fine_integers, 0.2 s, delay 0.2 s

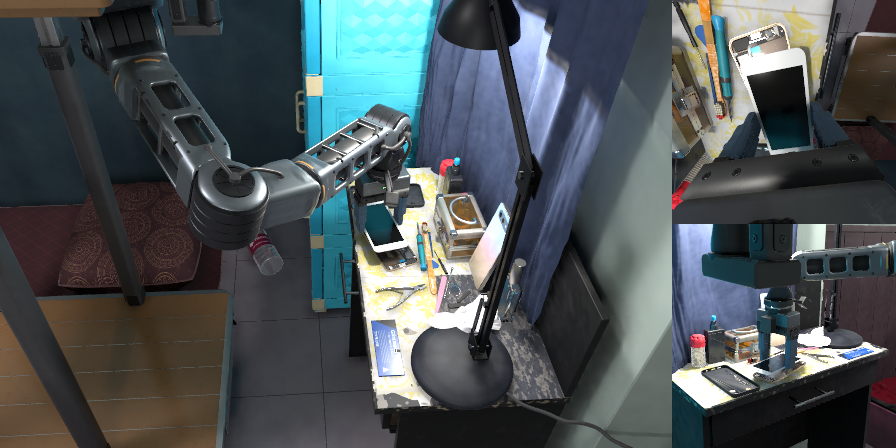R 758 -100 42, 0 0 -100, -97 -22 0, 70. Camera 603 -993 864, 5 73 -68, 100 -7 1
75791,-10031,4155,-24549,19557,30,7049

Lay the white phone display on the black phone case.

76476,-7389,4442,-26019,17543,39,6683
